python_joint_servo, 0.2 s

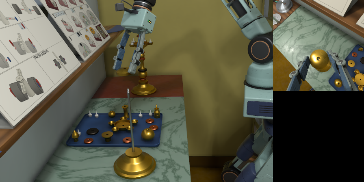R joints 28 36 85 98 -34 51 -6, 470 360 379, 20 46 -86, 92 -38 1, 56. Torso joints 364. Base. Camera 110 1185 630, 34 -87 -36, -94 -34 -7
arm.servo_j([0.493, 0.631, 1.490, 1.705, -0.589, 0.887, -0.110])
arm.gripper.move(0.056)
torso.move(0.364)
base.move(0.000, 0.000, 0.000)

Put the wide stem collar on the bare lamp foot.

arm.servo_j([0.484, 0.638, 1.504, 1.711, -0.582, 0.886, -0.126])
arm.gripper.move(0.047)
